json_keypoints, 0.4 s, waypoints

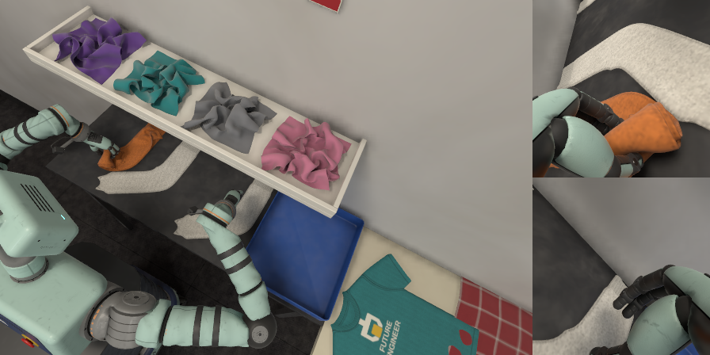R 524 -279 901, 8 0 -100, 100 0 8, 43, tips 13 12 104, 18 67 105, 3 68 105. L 489 212 842, -5 9 -99, -52 85 10, 13, tips 13 -28 103, 18 -53 105, 4 -55 105. Base. Camera 230 -444 1776, 45 12 -89, 46 -88 12
{"right": {"points": [514.2, -279.9, 1021.0, 492.8, -279.4, 898.8, 555.5, -279.5, 904.1], "thumb": [13.0, 11.9, 104.1], "index": [17.8, 67.2, 105.3], "middle": [3.5, 67.5, 104.9]}, "left": {"points": [494.7, 201.2, 961.2, 480.5, 225.8, 843.4, 497.5, 197.7, 840.1], "thumb": [12.9, -28.3, 103.3], "index": [17.8, -53.0, 104.9], "middle": [3.5, -55.0, 104.6]}, "base": [0.0, 0.0, 0.000]}

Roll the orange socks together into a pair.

{"right": {"points": [513.9, -279.9, 1021.3, 492.5, -279.3, 899.0, 555.3, -279.4, 904.3], "thumb": [13.1, 11.7, 104.1], "index": [17.7, 67.5, 105.1]}, "left": {"points": [510.8, 173.8, 963.1, 483.4, 219.2, 854.4, 497.9, 195.3, 844.8], "thumb": [12.9, -29.9, 102.6], "index": [17.7, -52.3, 104.9], "middle": [3.5, -53.5, 104.5]}, "base": [0.0, 0.1, 0.000]}
